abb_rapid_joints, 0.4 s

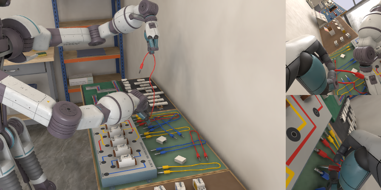R joints 68 3 -86 71 83 -39 -67, 633 344 32, 40 24 -88, -44 89 5, 11, tips 24 35 133, 26 80 135, 8 54 92. L joints 74 63 -45 94 103 -83 -33, 654 367 423, 1 -3 -100, -47 88 -4, 0, tips 25 -49 133, 28 -65 135, 8 -56 79. Torso joints 568. Base. Camera 1005 -1167 843, -24 89 -38, 97 24 -4
T_ROB_R: MoveAbsJ [68.4,3.0,-86.0,71.1,82.6,-39.0,-67.2], vmax, fine, tool0;
T_ROB_R: g_MoveTo 11.4;
T_ROB_R: Set_thumb [24.1,35.4,133.4];
T_ROB_R: Set_index [26.0,80.4,135.2];
T_ROB_R: Set_middle [8.4,53.9,92.4];
T_ROB_L: MoveAbsJ [74.5,63.0,-45.3,94.1,103.3,-82.5,-32.9], vmax, fine, tool0;
T_ROB_L: g_MoveTo 0.0;
T_ROB_L: Set_thumb [24.6,-49.4,133.5];
T_ROB_L: Set_index [27.8,-64.9,135.3];
T_ROB_L: Set_middle [8.5,-56.1,78.8];
Set_torso [567.9];
Set_base [0.0,0.0,0.0];

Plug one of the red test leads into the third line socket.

T_ROB_R: MoveAbsJ [68.5,2.9,-85.7,70.6,83.1,-39.3,-67.8], vmax, fine, tool0;
T_ROB_R: g_MoveTo 3.1;
T_ROB_R: Set_thumb [24.1,41.4,133.4];
T_ROB_R: Set_index [26.0,75.4,135.2];
T_ROB_R: Set_middle [8.4,54.5,93.0];
T_ROB_L: Set_thumb [27.7,-72.1,118.9];
T_ROB_L: Set_index [32.8,-43.9,119.9];
T_ROB_L: Set_middle [8.5,-56.2,78.9];
Set_base [0.1,0.0,0.0];
